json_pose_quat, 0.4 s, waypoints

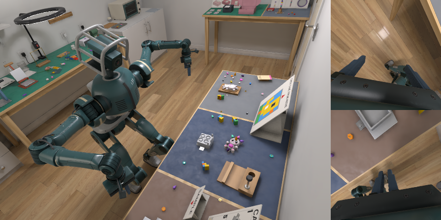R 466 -395 87, 0 -1 -100, -25 -97 0, 12. L 166 568 88, 0 0 -100, 71 -71 0, 110. Base. Camera 922 -560 859, -52 56 -64, 79 59 -13
{"right": {"position": [0.466, -0.395, 0.087], "rotation": [0.002, 0.992, -0.127, 0.002], "gripper": 0.012}, "left": {"position": [0.166, 0.568, 0.088], "rotation": [0.001, -0.924, -0.381, -0.002], "gripper": 0.110}, "base": [0.000, 0.000, 0.000]}

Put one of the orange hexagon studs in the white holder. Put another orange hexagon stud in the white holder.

{"right": {"position": [0.465, -0.395, 0.087]}, "base": [0.075, 0.063, -0.049]}
